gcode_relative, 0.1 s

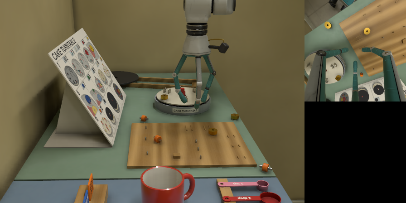R 406 -327 84, 0 0 -100, 98 18 0, 51, tips 0 -32 200, 28 16 200, -28 16 200. Base. Camera 910 558 459, -36 -87 -35, -92 38 -1

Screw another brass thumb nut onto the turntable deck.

G91 G1 X-3.2 Y19.6 Z-4.1 A0.0 B0.0 C7.4 S51.5
